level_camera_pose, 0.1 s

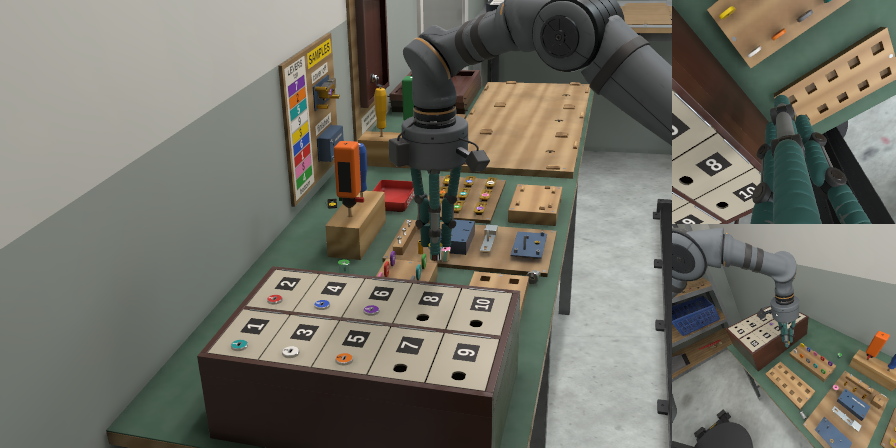R 123 588 1207, -1 100 0, 15 0 99, 22. Base. Camera 755, -3 41 91, 100 6 0
R531647552499600500515500599022 B500500500

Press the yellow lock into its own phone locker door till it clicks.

R527645538499600499486501599000
